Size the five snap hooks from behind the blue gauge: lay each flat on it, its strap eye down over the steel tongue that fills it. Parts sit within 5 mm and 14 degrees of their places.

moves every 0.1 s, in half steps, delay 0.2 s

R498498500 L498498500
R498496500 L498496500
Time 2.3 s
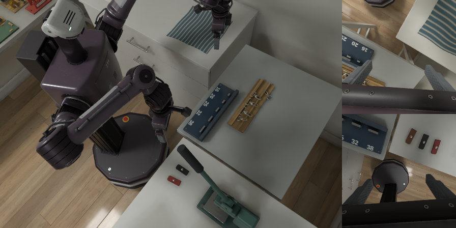C562 R470727358500600500478500402110e408657315 L525726460500600501521499598110e456658490

R498488500e504488501 L496488499e505490495
R496476501e504476501 L496474499e503476497
R496464499e504466501 L496464501e505466495
R496456499e503460503 L496456501e504462491
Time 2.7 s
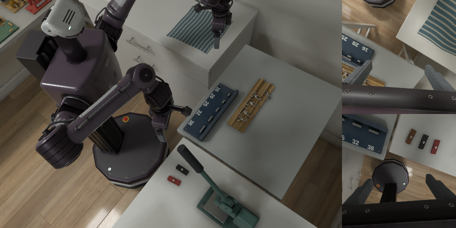C562 R470725358500600500478500402110e408656315 L525724460500600501521499598110e456657489

R498446500e503456505 L498446498e503458487
R498448500e503456505 L498448500e504458489
R498456500e505458503 L498458500e505462493
R498462500e505460503 L498460500e505462495
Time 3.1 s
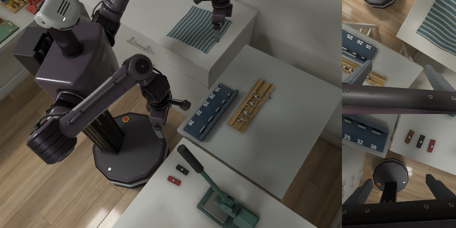C562 R470715358500600500478500402110e408647316 L525713460500600501522499598110e455648489

R498460500e505460503 L498460500e505462495
R498458500e504460501 L496458501e505462495
R498458500e504460501 L496458499e505462495
R496458499e504460501 L496458499e505462493
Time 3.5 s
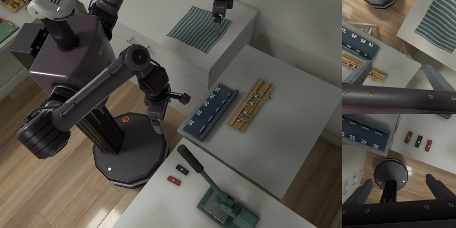C562 R470707358500600500478500402110e408638316 L525706460500600501521499598110e455638489

R496458499e505460503 L496458501e505462493
R498460500e505460503 L498460500e505462493
R498462500e507460503 L498462500e505464495
R498462500e506462501 L496462501e505464495
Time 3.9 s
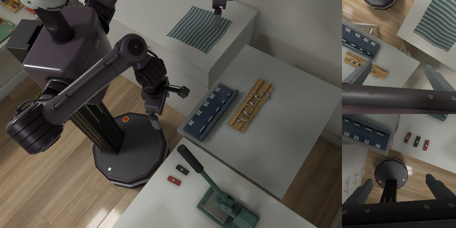C562 R470696358500600500478500402110e408629316 L525695460500600501521499598110e455629489

R498460500e504462501 L496460501e505462495
R496458501e504460501 L498458498e505462495
R496462501e504460501 L498462498e507462496
R498470498e506464499 L496470501e506466501
